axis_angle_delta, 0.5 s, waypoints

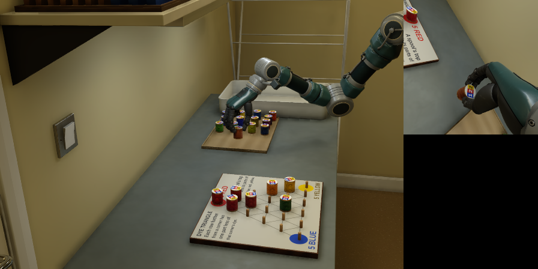R 442 -525 120, 4 -3 -100, 91 -42 5, 24, tips 15 27 124, 24 66 125, 6 67 125, -10 42 56, -22 42 51. Base. Camera 1589 512 708, -64 -68 -37, -72 69 -4

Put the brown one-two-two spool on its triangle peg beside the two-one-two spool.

position: 7.3 11.2 0.0; rotation: 0.04 -0.01 1.00 11.7; gripper: 0.9; thumb: 0.1 1.4 -0.4; index: -0.1 -0.7 -0.2; middle: 0.0 -0.6 -0.2; ring: -0.1 0.0 0.0; little: 0.0 0.0 0.0
base: 0.0 0.0 0.0
